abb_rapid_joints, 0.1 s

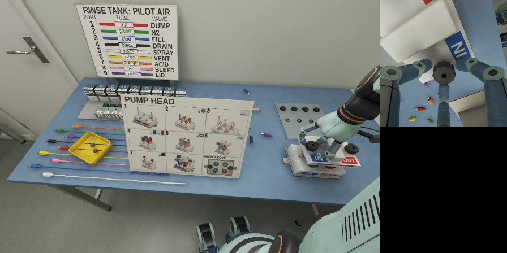R joints 47 2 120 10 51 -160, 247 -266 137, 0 0 -100, -30 95 0, 41, tips 0 -28 147, 25 15 147, -25 15 147. Torso joints 220. Base. Head -10 53. Camera 48 197 610, 59 -11 -80, -17 -98 0
MoveAbsJ [47.1,1.9,120.4,9.6,51.2,-160.0], vmax, fine, tool0;
g_MoveTo 41.1;
Set_thumb [0.0,-28.3,146.7];
Set_index [24.5,14.7,147.1];
Set_middle [-24.9,14.6,146.5];
Set_torso [220.5];
Set_base [0.0,0.0,0.0];
Set_head [-10.1,53.1];

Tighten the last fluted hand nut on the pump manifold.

MoveAbsJ [47.1,2.0,120.3,9.7,51.2,-162.9], vmax, fine, tool0;
g_MoveTo 40.9;
Set_thumb [0.0,-28.4,146.6];
Set_index [24.3,14.6,147.1];
Set_middle [-24.7,14.3,146.8];
Set_base [0.0,-0.1,0.0];
